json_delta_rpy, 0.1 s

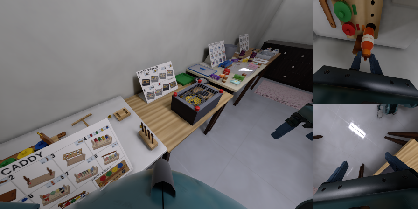R 325 -462 283, 0 0 -100, 0 100 0, 110. L 151 670 205, -29 41 -86, -82 -58 0, 25. Base. Camera 113 4 605, 74 3 -67, 4 -100 0

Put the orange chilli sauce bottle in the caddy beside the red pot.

{"left": {"position": {"x": -1.2, "y": -1.9, "z": -6.5}, "grip": 0.00}}
